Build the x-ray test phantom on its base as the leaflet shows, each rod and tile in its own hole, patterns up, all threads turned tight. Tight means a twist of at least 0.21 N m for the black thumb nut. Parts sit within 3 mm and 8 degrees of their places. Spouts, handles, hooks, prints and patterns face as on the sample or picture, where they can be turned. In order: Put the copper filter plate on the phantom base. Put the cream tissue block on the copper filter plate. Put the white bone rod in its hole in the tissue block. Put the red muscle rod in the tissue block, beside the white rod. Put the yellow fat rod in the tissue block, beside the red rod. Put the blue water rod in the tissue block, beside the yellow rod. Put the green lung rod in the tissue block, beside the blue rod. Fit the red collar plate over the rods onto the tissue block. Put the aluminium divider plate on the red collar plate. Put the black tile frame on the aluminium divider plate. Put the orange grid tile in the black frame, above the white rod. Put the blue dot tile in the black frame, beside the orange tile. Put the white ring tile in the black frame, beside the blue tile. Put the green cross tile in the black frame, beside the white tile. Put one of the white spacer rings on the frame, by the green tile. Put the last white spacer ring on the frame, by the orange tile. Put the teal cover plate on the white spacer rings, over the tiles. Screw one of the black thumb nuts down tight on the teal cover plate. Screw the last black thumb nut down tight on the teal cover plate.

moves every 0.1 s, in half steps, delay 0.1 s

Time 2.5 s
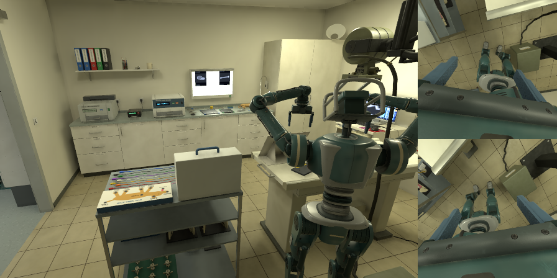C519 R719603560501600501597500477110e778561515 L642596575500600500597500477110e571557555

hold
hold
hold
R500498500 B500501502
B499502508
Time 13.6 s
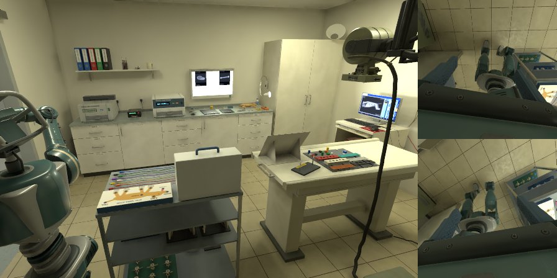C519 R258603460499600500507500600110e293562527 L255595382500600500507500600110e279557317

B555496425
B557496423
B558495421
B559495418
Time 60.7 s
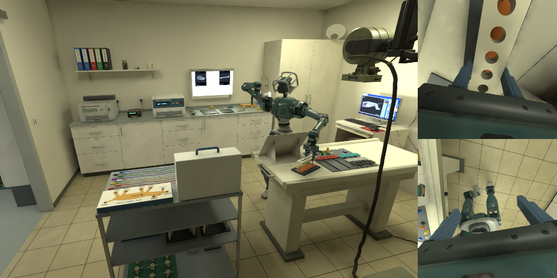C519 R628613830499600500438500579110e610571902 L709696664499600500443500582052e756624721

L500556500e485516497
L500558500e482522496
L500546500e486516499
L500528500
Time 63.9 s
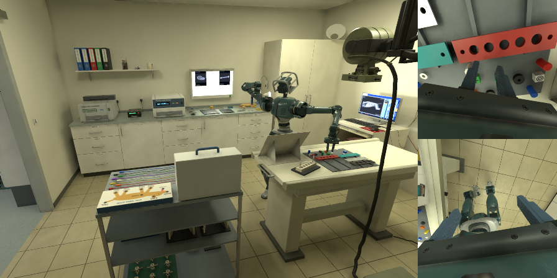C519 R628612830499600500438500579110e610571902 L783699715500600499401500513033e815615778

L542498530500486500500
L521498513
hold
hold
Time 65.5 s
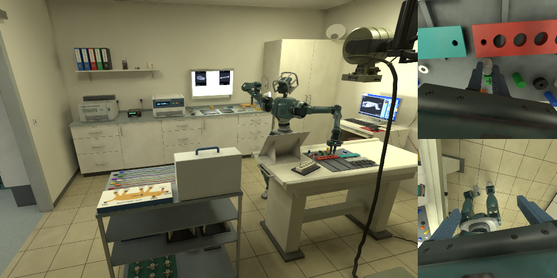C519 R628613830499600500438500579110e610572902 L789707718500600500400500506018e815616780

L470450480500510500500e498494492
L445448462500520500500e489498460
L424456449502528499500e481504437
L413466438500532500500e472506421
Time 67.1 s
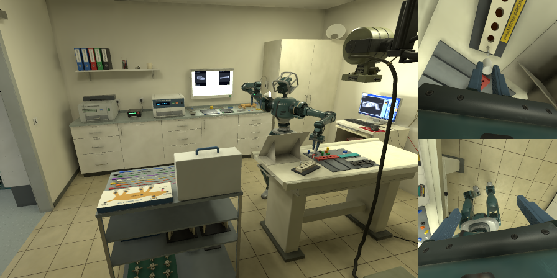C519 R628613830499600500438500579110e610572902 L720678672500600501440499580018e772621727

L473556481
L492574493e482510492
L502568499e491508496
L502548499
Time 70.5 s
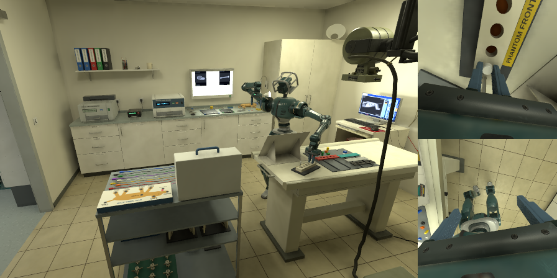C519 R628613830499600500438500579110e610572902 L717706669500600500444500583021e763628724

hold
hold
L500488500
L500468500
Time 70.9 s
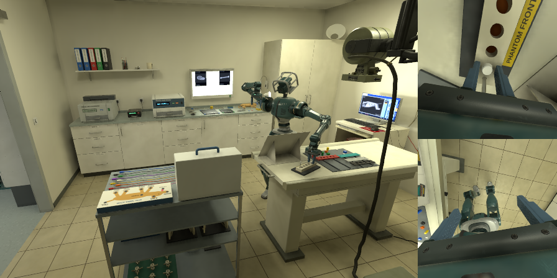C519 R628613830499600500438500579110e610572902 L717705669500600500444500583029e764628724

L501444502
L501424502
L515428510500502500500
L537450525500506500500
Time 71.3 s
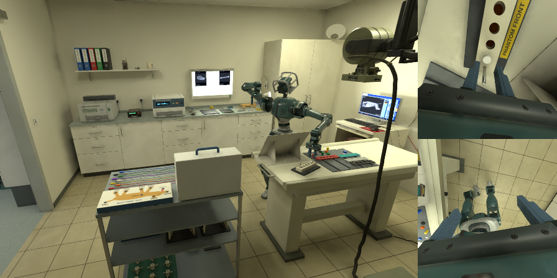C519 R628613830499600500438500579110e610572902 L718691670500600500444500583029e768624725

L562480541501510502504
L577504553501512502500
L588520559502514499500
L590524564502516499500
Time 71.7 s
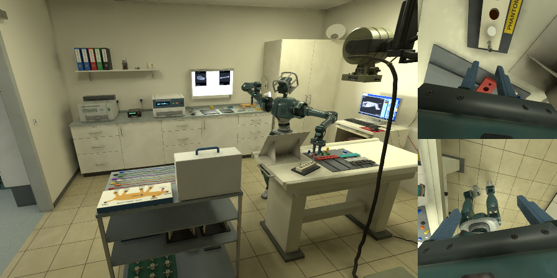C519 R628613830499600500438500579110e610572902 L734690681500600500452500588033e786621735

L582524573500516500500e577484565
L565526588500518500500e568488565
L534526595503518501500e553488558
L501526598503518501500e535488542
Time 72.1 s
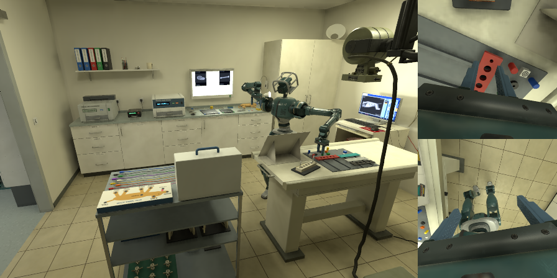C519 R628612830499600500438500579110e610572902 L748696699499600500464500593033e800617749

L480522584502514499500
L476514559500510500500
L483508535
L492504514
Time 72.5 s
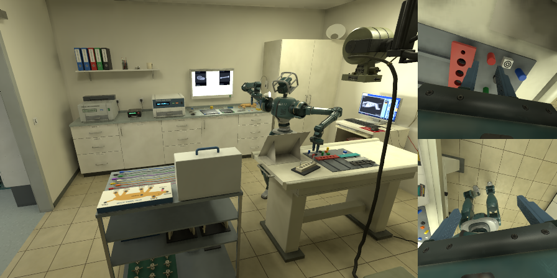C519 R628613830499600500438500579110e610572902 L744699713499600500471500596033e803616752

hold
hold
hold
hold
L500520500500502500500
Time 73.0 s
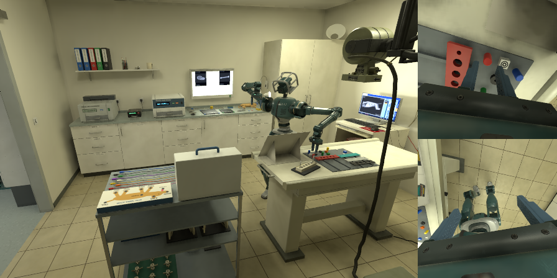C519 R628613830499600500438500579110e610572902 L744699713499600500471500596033e802616752

L500538500
L498542501
L500534500
L500520500
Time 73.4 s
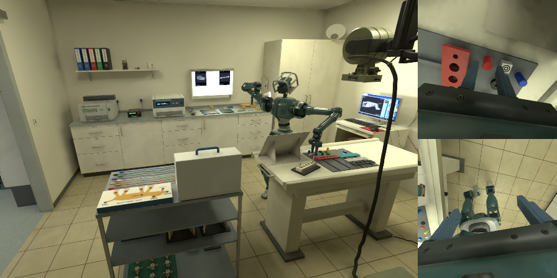C519 R628613830499600500438500579110e610572902 L743707713500600500472500596033e800616748

hold
hold
L500498500500500500479
hold
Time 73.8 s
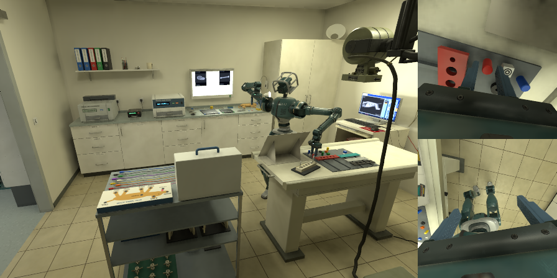C519 R628613830499600500438500579110e610572902 L743708713500600500472500596033e800616748

hold
hold
hold
hold
L502496499500500500492
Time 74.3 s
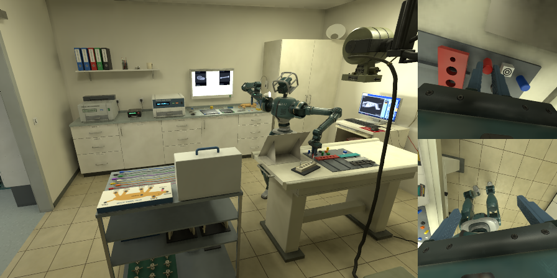C519 R628613830499600500438500579110e610572902 L743708713500600500472500596018e800616748

L506480494
L512460484
L518450463500504500500
L516450443e500506500
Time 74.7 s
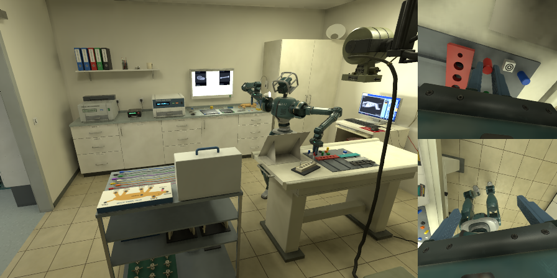C519 R628613830499600500438500579110e610572902 L746701709499600500473500596018e802615751

L492452436502504499500e483516477
L463454434499506498500
L446456436499506498500
L439458440500504500500
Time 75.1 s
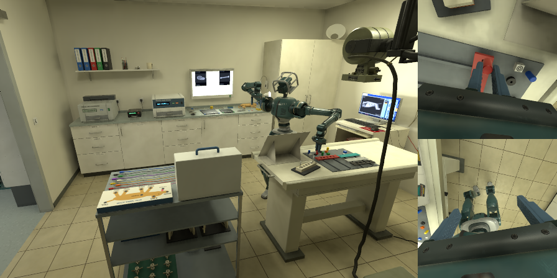C519 R628613830499600500438500579110e610572902 L740690695500600501477499597018e795618743

L435458440500504500500
L432456439497506499500
L428456437497506499500
L425460434500504500500
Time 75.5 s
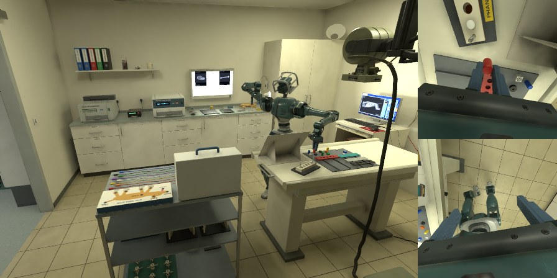C519 R628613830499600500438500579110e610572902 L725680682500600500481500598018e781621732

L428480437500504500500
L437506444498504501500
L460532465497504499500
L484542484
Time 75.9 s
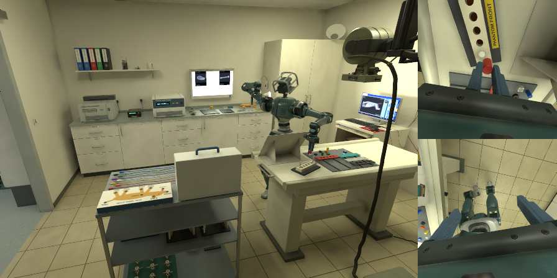C519 R628613830499600500438500579110e610572902 L711681670500600501484499599018e765623724

L497528495e495502498
L500510500e499492498
Le500498500
hold
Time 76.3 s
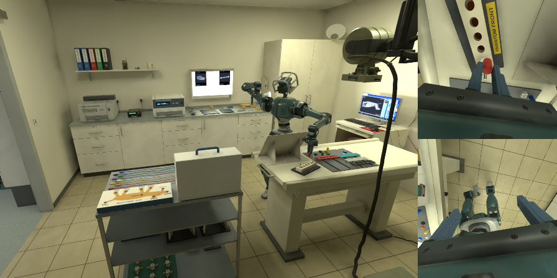C519 R628613830499600500438500579110e610572902 L711684670500600500484500599018e764623723

hold
L502500499
Le502490499
hold
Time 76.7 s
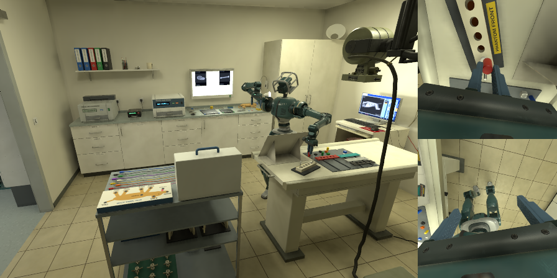C519 R628613830499600500438500579110e610572902 L711684670500600500484500599018e764622723

L498500501e498482497
Re498496501 Le497478499
Re498502501 L500500500501500502500e497478499
Le496482500
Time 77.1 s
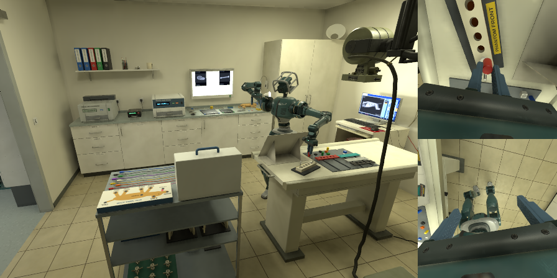C519 R628613830499600500438500579110e610572902 L711684670500600500484500599018e763618723

L500500500e495482498
Le496480500
hold
hold
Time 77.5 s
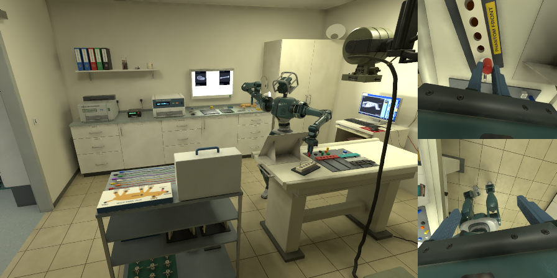C519 R628613830499600500438500579110e610572902 L711684670499600500484500599018e763615723

hold
B501499501
B505496505
B513491512
B522486520
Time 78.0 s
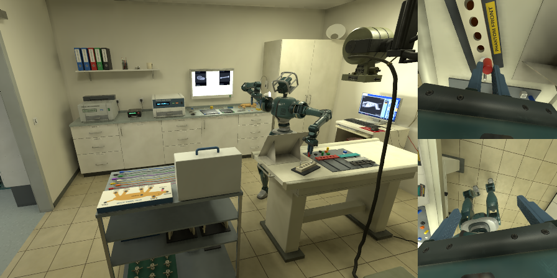C519 R627612829499600500437500578110e606572900 L711684670499600500483500599018e762615724

B530480528
B536476534
B542472539
B546470543
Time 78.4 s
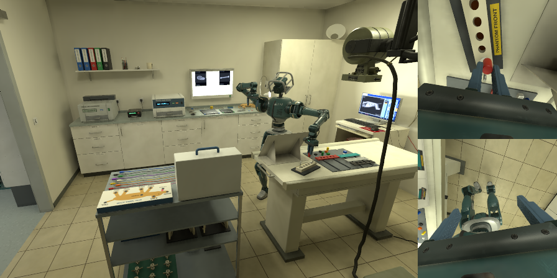C519 R612613820499600500431500572110e583572887 L711684668499600500474500597018e756615727

B549468546
B551467547
B551467548
B549468547
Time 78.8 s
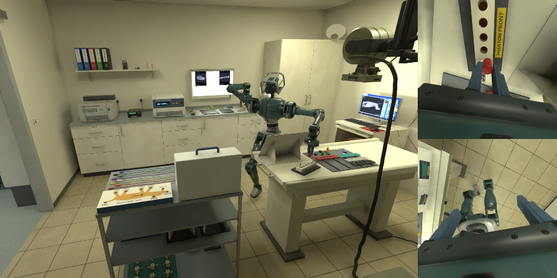C519 R591613803499600500421500562110e553572865 L711684667499600500461500592018e747615732

B546470544
B543473540
B538476535
B531479529
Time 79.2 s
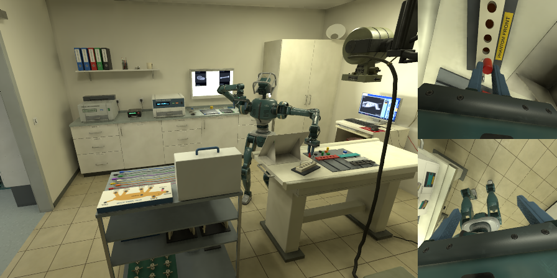C519 R575613784499600500414500551110e530572842 L711684665500600500449500586018e739615734

B523484522
B515490515
B507495507
hold
